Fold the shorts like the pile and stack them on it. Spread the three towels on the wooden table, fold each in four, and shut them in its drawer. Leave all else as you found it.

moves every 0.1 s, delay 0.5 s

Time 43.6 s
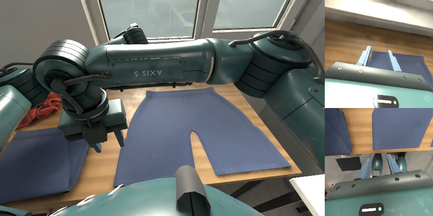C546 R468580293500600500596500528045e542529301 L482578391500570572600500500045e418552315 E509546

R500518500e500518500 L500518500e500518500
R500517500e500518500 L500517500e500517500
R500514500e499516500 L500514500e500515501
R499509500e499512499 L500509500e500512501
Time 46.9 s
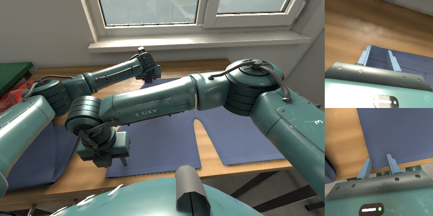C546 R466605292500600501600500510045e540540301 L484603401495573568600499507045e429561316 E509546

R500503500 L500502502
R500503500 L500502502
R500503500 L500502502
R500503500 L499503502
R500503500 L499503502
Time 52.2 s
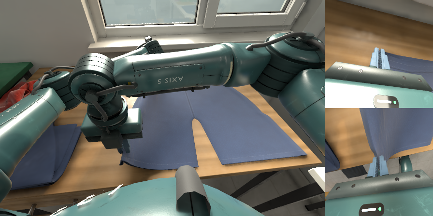C546 R477583294500600500600500509007e550530302 L492593406496573568600500505005e437556318 E509546

R532475503 L518486502
R533477503499500501500 L519488502501501500500
R535480503499500503500 L521489502
R537482504499500504500e543490485 L521490502500501500500
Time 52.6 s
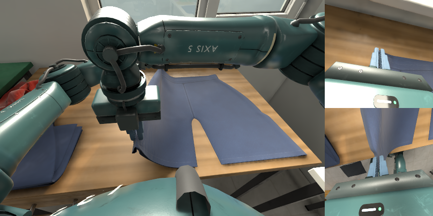C546 R487570295500600500600500509007e560523302 L498585406497573568600500504005e442552319 E509546

R538484504499500504500e544489481 L522491502
R539486504500500504500e542499481 L522492502501501500500
R539489504500500504500 L522495502
R537492503499500503500 L521495502
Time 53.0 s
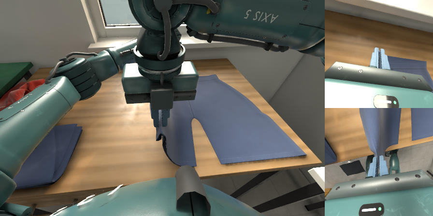C546 R501559296498600499600502509006e574519299 L506579407498572569600500503005e450548320 E509546

R535494503499500503500 L520497502
R532496503499500503500 L519498502501501500500
R527498502499500503500 L516499502
R520499502 L512500501
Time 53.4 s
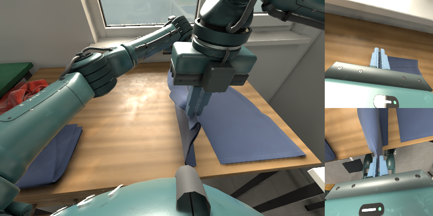C546 R518553298491600499599509510006e593517291 L516576408498572569600500502005e461545319 E509546

R511499501500500501500 L506500500
hold
R500500500
hold
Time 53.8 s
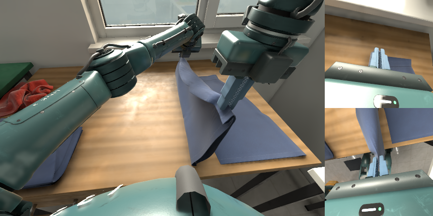C546 R533550299486599498599514509006e607522283 L525574409499571570600500501005e474541315 E509546

hold
hold
hold
hold
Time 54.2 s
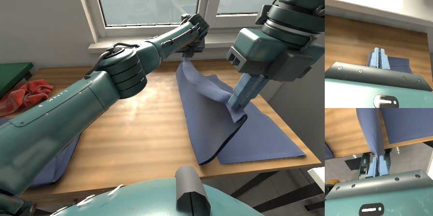C546 R537550300484599498598516509006e612524279 L527574409499571570600500501005e480540312 E509546

hold
hold
hold
hold
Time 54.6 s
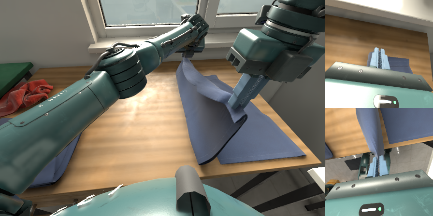C546 R537550300484599498598516509006e612524279 L527574409499571570600500501005e480540312 E509546

hold
hold
hold
hold
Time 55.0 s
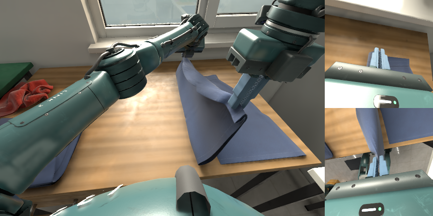C546 R537550300484599498598516509006e612524279 L527574409499571570600500501005e480540312 E509546

hold
hold
hold
R500500500500500500490
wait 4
R499500500 L499500500
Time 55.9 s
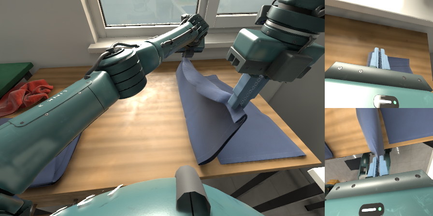C546 R537550300484599498598516509006e612524279 L527574409499571570600500501005e480540312 E509546

R496500500 L495499500 B501498498
R493499500500499500500 L490500500 B502496496
R492499500 L487500500500499500500 B502495494
R489500499500498500500 L483500500500498500500 B503493492
R485500499 L478499499500498500500 B504491491
R484500500500498500500 L475500499500498500500 B504489489
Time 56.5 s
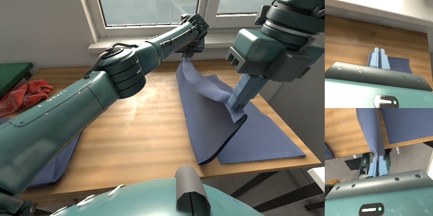C546 R537550300485599498598516509005e612524279 L526574409499571570600500501005e479540312 E509546

R482500499500497500500 L472500499500498500500 B505488488
R480500498500497500500 L470499498500497500500 B506488487
R478500499500497500500 L468500498500497500500 B506487486
R477500498500497500500 L466500497500497500500e466503503 B506486485
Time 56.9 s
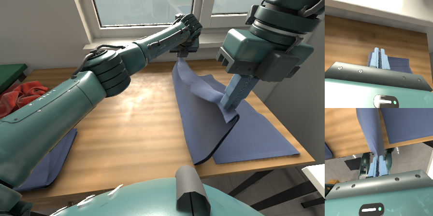C546 R533550300485599498598515512005e609523282 L520574409498571570600500503005e469542316 E509546

R478500497500497501500 L466499496500497500500e466502501 B506486485
R478500498500497501500 L466499496500497500500e468501500 B506486485
R478499498500497500500 L466500496499497500500 B506486485
R479499497500497500500 L468500496500497500500 B505486486
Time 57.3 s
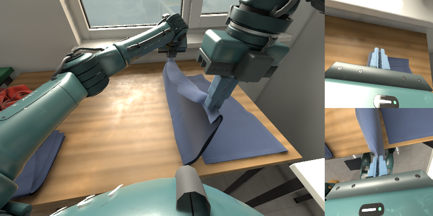C546 R524550299485599497598515515005e602521287 L507574408495571570600500507005e455545319 E509546

R480500497500497500500 L470500496500497500500 B505487486
R482500497500498500500 L472499495 B505489487
R484500498500498500500 L476499496500498500500 B505490489
R486500498 L479500497500498500500 B504491491
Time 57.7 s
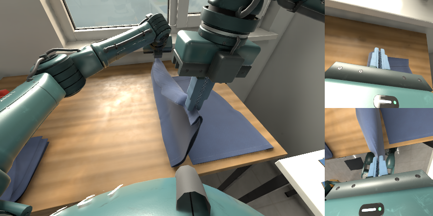C546 R514550298485599496597515520005e593519292 L492574406492571570599500511005e439546320 E509546

R489500498500499500500 L483500497 B503493493
R492500498 L487500497500499500500 B502494494
R494500499500499500500 L492500498500499500500 B501496496
L497500500
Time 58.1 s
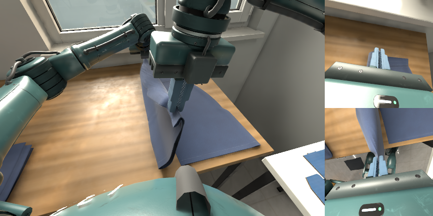C546 R506550297485599496596515524005e585518295 L479574404490571569599500515005e428547318 E509546

L499500500
R499499499
hold
hold
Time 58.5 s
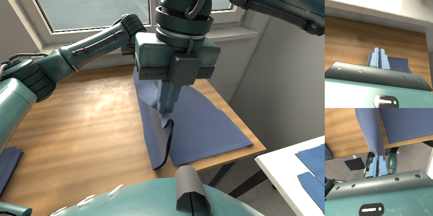C546 R501550296486599495596515525005e581517296 L472574402488572569599500517005e422548317 E509546

L500500500
R500500500
hold
hold
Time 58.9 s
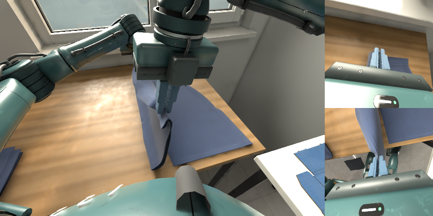C546 R501550296486599495596515525005e581517296 L472574402488572569598500517005e422548317 E509546

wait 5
R507499503500500501500 L502498501
R516498506500499503500 L505496503
R527500508499499504500 L513497505
R534503509499500504500 L518501506501500500500
R537506510499500504500 L521504506
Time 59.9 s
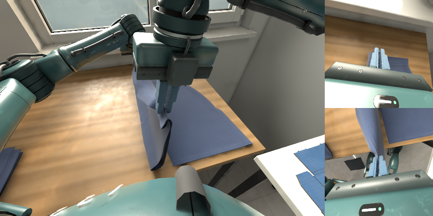C546 R500550296486599495595515525005e581517296 L472574402488572569598500517005e422548317 E509546

R539509510498500504500 L522505506501501500500
R539511510498500504500 L522506506
R538513510499500504500 L521507506
R536516510499500504500 L520508505500501500500
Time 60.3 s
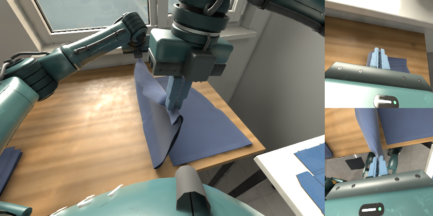C546 R507550299482598495595519526005e588519294 L475573403488572569598500517005e425547318 E509546

R535518509498500504500 L520510505
R534520509499500504500 L519511506501501500500
R532521508499500504500 L517512505501501500500
R529523507499500504500 L516514504
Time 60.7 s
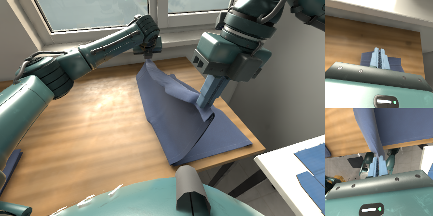C546 R526554304474596493593527525005e608530284 L485576406488571570599500517005e437548320 E509546

R528525507499500504500 L515515504501501500500
R526527507498500504500 L514515504
R523529506498500504500 L513515504500501500500
R521531505499500504500 L511516504500501500500
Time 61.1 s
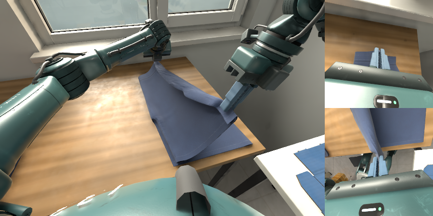C546 R540561308469595492591532525005e617537276 L493579408489571570599500516005e444549320 E509546

R518531504499500504500 L510517503
R515530503499500504500 L508517502501501500500
R512530503499500504500 L506517502
R509529502499500504500 L504516502
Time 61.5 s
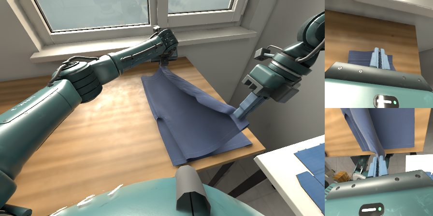C546 R552572311462592490589539524005e624544266 L500586410490570571599500514005e451551319 E509546

R507527501498500503500 L504515501
R504523500498500503500 L502513501500501501500
R502520500 L501511501
R501518500500500502500 L500510500
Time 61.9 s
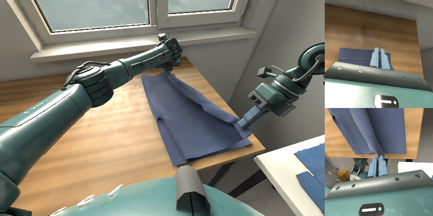C546 R560586313457589488586545524005e627549259 L505593411491570571599500513005e458553318 E509546

R500515500499500502500 L500508500501500500500
R499509500499500501500 L500505501
R499504500
hold
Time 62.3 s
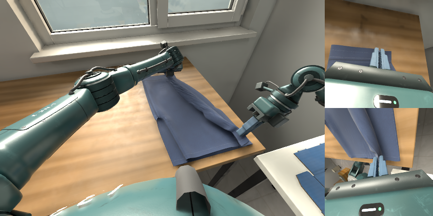C546 R564599314451586486583550523005e627554256 L506600412491570571599500512005e462556317 E509546

hold
R500499500500500500514 L499501500500500500515
R500498500500500500518 L499500500500500500520
R500497500
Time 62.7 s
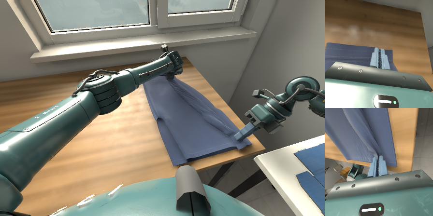C546 R564604314450585486582552522005e627556256 L507603412491569571599500512005e462557316 E509546

R500497500500500500516 L501500500500501500520
R500498500
R500498500500500500514 L500500500500500500517
R500498500
R500498500
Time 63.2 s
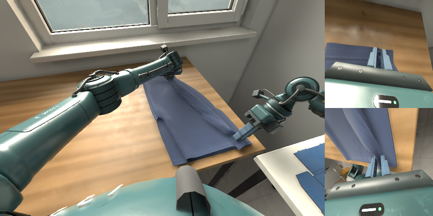C546 R564604314450585486582552523018e627556256 L506603412491569571599500512018e462557316 E509546

hold
R500500500
hold
hold
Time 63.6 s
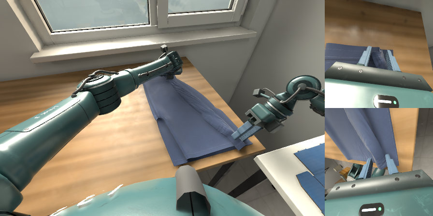C546 R564602314450585486582552523045e627556256 L506603412491569571599500512050e462557316 E509546

R498501501501500495505 L500500498500500500504
R496502502503500490510 L499500496500500500503
R496502502504499488500 L498501495
R498502502503500487505e497493510 L499501496
R498502501503500487500 L499501497
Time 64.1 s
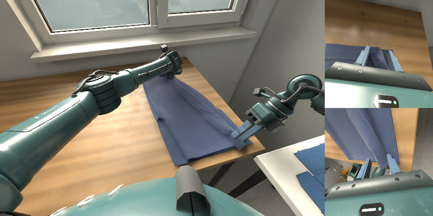C546 R564602314450585486582552523046e627555256 L506603412491569571599500512051e462557316 E509546

R498502501504500487500 L499501497
R498502500504500488500 L500501498501500500505
R499502500503500488504 L500501499502501500500
R499502500503500487500 L500501499502501500497
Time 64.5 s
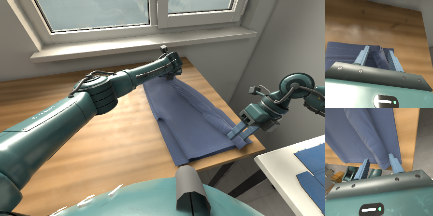C546 R562603315463592490589539525059e626555258 L506603410492569571599500512054e459558317 E509546

R499502500504500487500 L500501499502501500500
R500501500504500487500 L500500500502502500500
R502501500503499488500 L501500500503502500500
R503500501502499493500 L503500501503502500500
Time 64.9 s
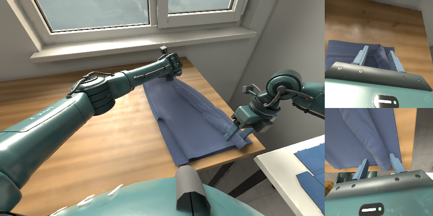C546 R562604315481598495595519526064e624553263 L506603409492569572599500512059e457559317 E509546

R506500501501500497505 L506499501503503500500
R510500503 L509499502503504500500
R514500504 L512500503503504500500
R516500504499500501497 L515500503503504500500
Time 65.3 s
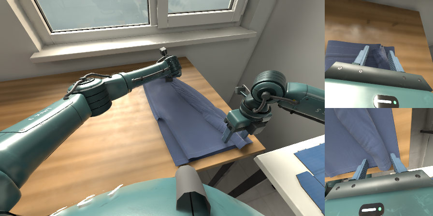C546 R561605315501600500596499527064e621552269 L506603409493566575600500509055e455560317 E509546

R518500505 L516500503503504500500
R518500505500500500500 L515500503503504500500
R517501505 L515499503503504500500
R516501504 L514499503503504500500
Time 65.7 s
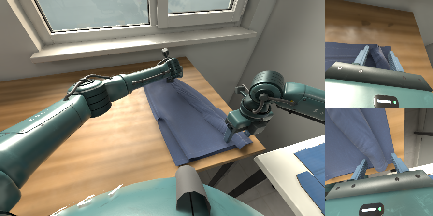C546 R565605316506600502596494527069e621551269 L509603410497563578600499504055e455561317 E509546

R515500504 L514499502504505500500
R515500504 L513500502504505500500
R515500504 L513500502504505499500
R515500504 L513500502504505499500
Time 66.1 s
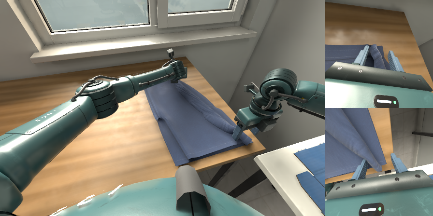C546 R573605318505600501596495527066e623550265 L516603411502559581600499498055e460561316 E509546

R514499504 L512500501504505500500
R515499504 L513500501505504500500
R514499504 L512500501504504499500
R509500503 L507500501502503499500
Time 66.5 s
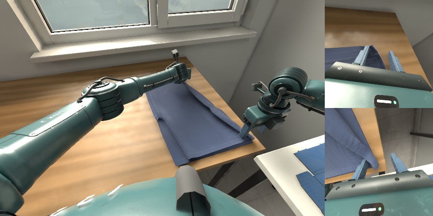C546 R580605320505600501596494527066e625550262 L522603412508554584600500491055e464561315 E509546

L502500501501501500500
hold
hold
R500490500 L501487495
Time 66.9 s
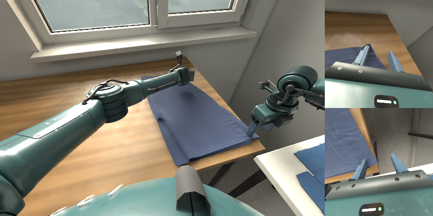C546 R586605322505600501596494527066e627549260 L528603413514549586599500484055e467562314 E509546

R500479500 L503475488
R499472500 L504470484e480488508
R500473500500501500500 L504473482499498499504
R499480501500504500500 L502481481496494496500
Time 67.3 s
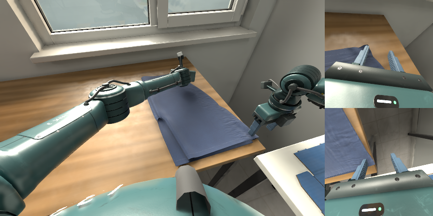C546 R588604322505600501596494527066e627549259 L529603413516548587598500482055e468562313 E509546

R499488501500508500504 L500490481493490494500
R498493504500510501500 L498494482492488494500
R497494506500511501500 L497495482492487493500
R496495508500512501497 L494496482492487493500
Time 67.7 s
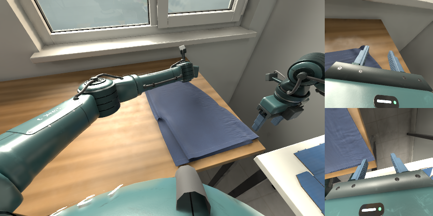C546 R587595322505600502596494527066e627547260 L530593407516547587598500483055e461559316 E509546

R494495509500512501500e496496508 L493497482491488493500
R494496510500512501500 L492497482491488493500
R493496512500512500500 L490497482492487493504
R493496513500512500500 L489498482492487494500
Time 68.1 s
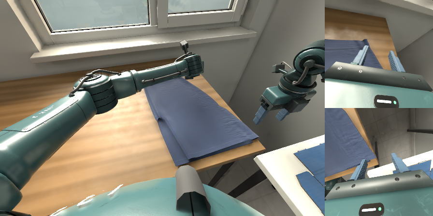C546 R587590323505600501599495515070e627545261 L530588399507555583599490498059e460557317 E509546

R492496514501512501500 L489498482492488494500
R491497514501511501505 L489498482492488493500
R491498514501511501500 L488499483492488493500
R491499514500512501500 L488500483491488493500
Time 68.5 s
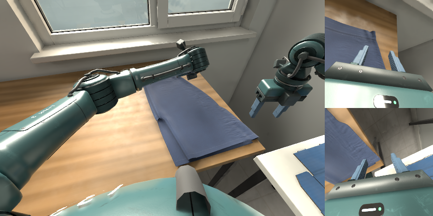C546 R584588327503600500600497496067e625544265 L526587391498565576596480519059e460557317 E509546

R491499514500512500500 L488500483491487494500
R491499513501511500500 L489500484492487494500
R491499512501511501500 L489500484492488493504
R491499511500512501500 L490500483492488493500
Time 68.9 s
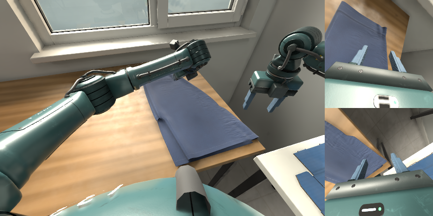C546 R581587334502600500598498478071e621544271 L521586383492574567588473540063e458558317 E509546

R491500510500512500503 L490500483492487494500
R491500509501512500500 L491501484492488493500
R491501509501511500496 L492501485492488493500
R490501509500511500500 L493501485492487494500e496500501
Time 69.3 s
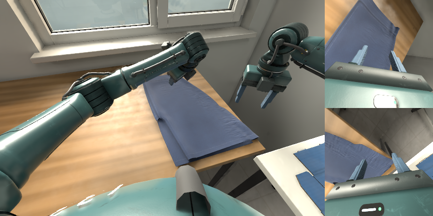C546 R577586339501600500592499461072e616544276 L516586375489583555575471559063e456560317 E509546

R489502508500512500500 L495501485493486495500e495495503
R488502508500512500500 L495501486494486496500e494495502
R489502508500512500500 L495502486494486496500e494497501
R488503508501511500500 L495503486494485495500e493498501
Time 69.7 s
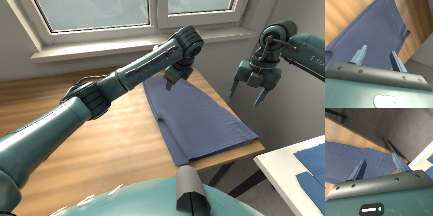C546 R573586344500600500583500444075e612544281 L512586368490590542560472575067e453563316 E509546

R487504508501511500500 L495504486494485495504e492498501
R486504508500512500500 L495504487494486496500e491497501
R486504508500512500500 L495504487494486496500e491498501
R486505507500512500500 L496504487494486495500e491499501
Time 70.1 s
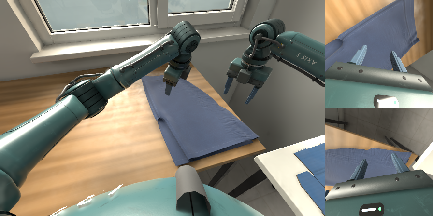C546 R568587348500600500572500430070e608544285 L509586361489595531540476588067e451562317 E509546

R486505507500511500500 L496505487494486495500e490498501
R485505507501511500500 L496506488494485495500e489499500
R484506506501512500500 L497506488494485496503e490499500
R484506506500512500500 L497507488494486496500e489499500
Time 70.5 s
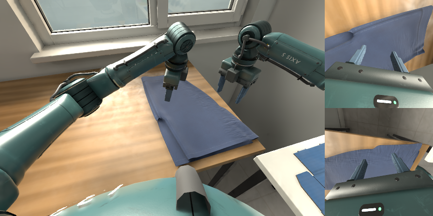C546 R562588351500600500558500418070e603544288 L507588355490598520517482597071e448561317 E509546

R485506506500511500500 L497506489495486495496e488499500
R488505505500509500500 L498505492496489496500e490500499
R491504503500506500500 L499504494497493498500e493500499
L500502497498497499500e497500500
